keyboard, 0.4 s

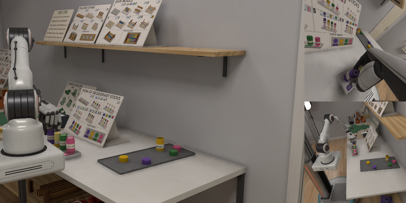R -539 540 1937, 3 100 -1, 97 -3 -26, 20, tips 21 38 176, 22 94 178, 9 64 89, -14 61 80, -31 59 72. Base. Camera 626, 0 19 98, 100 -1 0

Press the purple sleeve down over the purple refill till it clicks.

> f6 x15
